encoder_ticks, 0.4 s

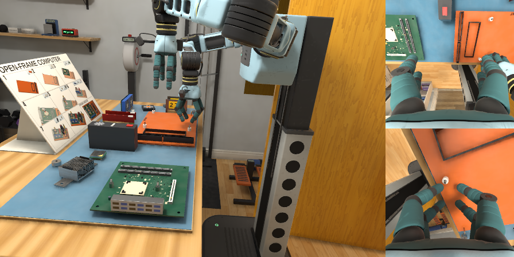R joints 77 8 -97 104 -103 84 -64, 319 63 66, -4 1 -100, 95 -31 -4, 23, tips 19 -18 131, 19 20 131, -19 19 132, -19 -18 131. L joints 105 68 -92 122 102 -97 145, 394 250 243, 0 0 -100, 0 -100 0, 112, tips 19 66 131, 19 -66 131, -19 -66 131, -19 66 131. Torso joints 747. Base. Camera 293 1067 396, 1 -94 -35, -100 -3 6
2924,2137,948,3233,879,3003,1316,23,19,-18,131,19,20,131,-19,19,132,-19,-18,131,3247,2817,1005,3434,3204,939,3698,112,19,66,131,19,-66,131,-19,-66,131,-19,66,131,747,0,0,2048

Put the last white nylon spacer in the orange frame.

2941,2270,991,3196,903,3013,1453,20,19,-18,131,19,18,131,-19,18,132,-19,-18,131,3247,2817,1005,3435,3204,939,3697,112,19,66,131,19,-66,131,-19,-66,131,-19,66,131,747,0,0,2048
